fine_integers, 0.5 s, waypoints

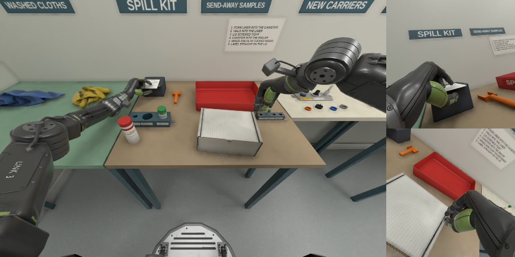R 479 -233 968, -1 10 -99, 100 1 0, 2, tips 15 38 124, 21 54 126, 4 56 126, -12 56 122, -28 56 110. L 760 233 897, 63 -64 -43, -56 1 -83, 11, tips 15 -29 124, 16 -65 125, 6 -43 74, -10 -40 66, -22 -39 60. Base. Head 0 46. Camera 103 0 1258, 69 0 -72, 0 -100 0
47888,-23263,96806,-21571,-21737,-1076,225,1524,3782,12440,2102,5421,12626,396,5592,12556,-1222,5551,12176,-2791,5622,10956,76014,23349,89694,-13965,20794,-15516,1058,1502,-2870,12408,1562,-6507,12534,640,-4349,7410,-987,-4022,6588,-2173,-3902,5969,0,0,0,-10,8024

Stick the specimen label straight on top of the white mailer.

47888,-23263,96806,-21525,-21658,-951,0,1656,5463,11958,2022,4268,12276,396,4720,12370,-1222,5051,12176,-2702,5328,10948,76214,23149,89694,-13986,20763,-15517,414,1506,-3325,12428,1603,-6006,12537,637,-4355,7475,-985,-4028,6571,-2154,-3904,5985,-14,-27,2,-28,8028
